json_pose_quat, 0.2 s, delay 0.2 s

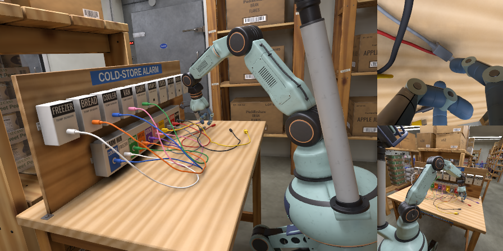R 443 -296 43, -10 -24 -96, -34 -90 27, 33, tips 0 28 103, 20 11 146, -20 11 146. Base. Camera 43 893 371, 37 -89 -26, -93 -36 -8
{"arm": {"position": [0.443, -0.296, 0.043], "rotation": [0.131, 0.975, -0.176, -0.029], "gripper": 0.033, "thumb": [0.000, 0.028, 0.103], "index": [0.020, 0.011, 0.146], "middle": [-0.020, 0.011, 0.146]}, "base": [0.000, 0.000, 0.000]}

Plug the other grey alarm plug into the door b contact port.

{"arm": {"position": [0.460, -0.293, 0.017], "rotation": [0.099, 0.978, -0.181, -0.021], "thumb": [0.000, 0.028, 0.102], "index": [0.019, 0.011, 0.146], "middle": [-0.020, 0.011, 0.147]}}
